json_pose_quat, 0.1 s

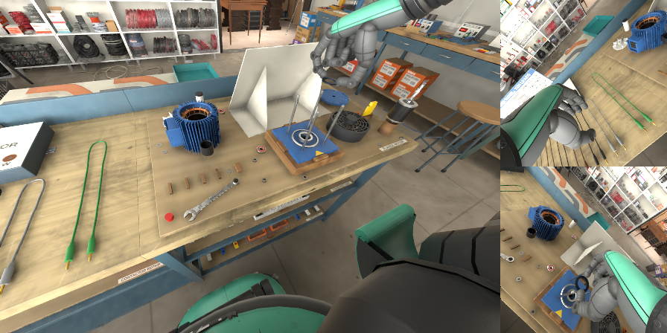R 381 -333 273, 1 0 -100, 97 24 1, 15, tips 18 26 107, 18 66 108, 6 45 65, -10 42 57, -22 42 52. L 378 325 275, 0 0 -100, -98 18 0, 40, tips 15 -19 124, 21 -74 126, 4 -75 125, -12 -75 122, -27 -77 109. Base. Head -25 43. Camera 135 -35 415, 56 -31 -77, -41 -91 6
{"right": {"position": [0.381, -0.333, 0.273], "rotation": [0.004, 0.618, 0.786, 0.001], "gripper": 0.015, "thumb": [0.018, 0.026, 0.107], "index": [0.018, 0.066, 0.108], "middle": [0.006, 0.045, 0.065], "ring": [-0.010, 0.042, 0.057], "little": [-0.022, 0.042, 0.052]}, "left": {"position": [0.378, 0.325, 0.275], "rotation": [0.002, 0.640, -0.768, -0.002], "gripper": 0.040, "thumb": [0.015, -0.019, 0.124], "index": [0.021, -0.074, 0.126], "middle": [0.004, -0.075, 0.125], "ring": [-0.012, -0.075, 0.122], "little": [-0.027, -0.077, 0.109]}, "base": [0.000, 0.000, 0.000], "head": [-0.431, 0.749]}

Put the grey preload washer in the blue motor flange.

{"right": {"position": [0.388, -0.340, 0.267], "rotation": [0.012, 0.555, 0.832, 0.003], "gripper": 0.000, "thumb": [0.017, 0.030, 0.106], "index": [0.018, 0.061, 0.106], "ring": [-0.010, 0.043, 0.057], "little": [-0.021, 0.041, 0.053]}, "left": {"thumb": [0.015, -0.019, 0.125]}}
